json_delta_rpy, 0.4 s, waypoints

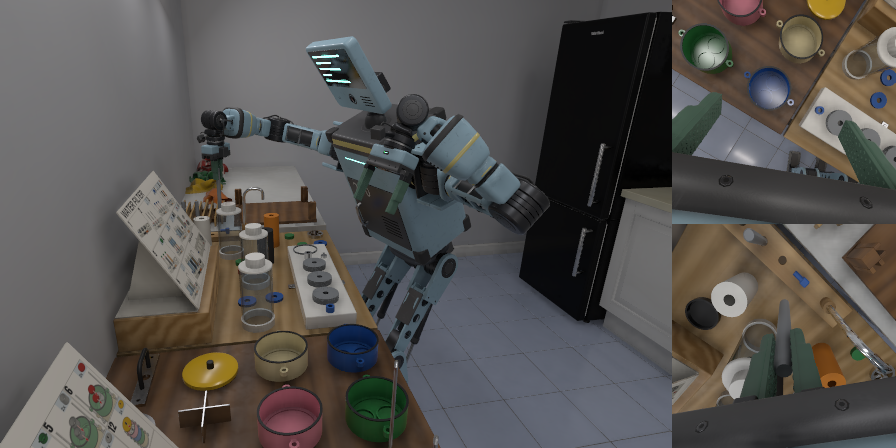R 488 -465 271, 1 -1 -100, -82 -58 0, 14. L 395 392 382, 44 -1 -90, 0 -100 1, 110. Base. Camera 959 1128 654, -50 -80 -33, -85 53 1

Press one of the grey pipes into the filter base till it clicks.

{"right": {"position": {"x": -62.9, "y": 128.7, "z": 15.7}, "rotation": {"roll": 0.4, "pitch": 0.3, "yaw": -0.5}, "grip": 0.06}, "left": {"position": {"x": 0.1, "y": 0.0, "z": 0.0}}}
